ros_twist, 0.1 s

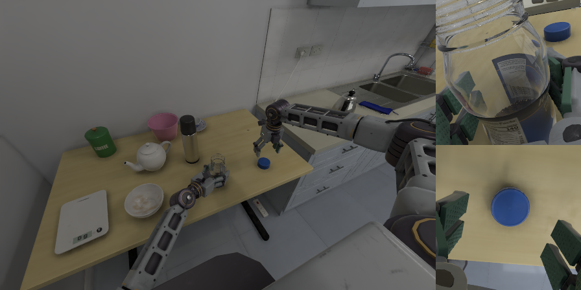R 578 -516 945, 6 -2 -100, -17 -98 1, 92. L 581 -260 908, 48 -84 -24, -87 -49 0, 76. Camera 102 -40 1530, 69 -31 -66, -41 -91 0

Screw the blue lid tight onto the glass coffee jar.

right_twist: {linear: {x: 0.001, y: -0.003, z: -0.064}, angular: {x: 0.02, y: 0.09, z: -0.03}}
right_gripper: {position: 0.092}
left_twist: {linear: {x: 0.010, y: 0.006, z: -0.006}, angular: {x: 0.00, y: 0.00, z: 0.00}}
left_gripper: {position: 0.058}
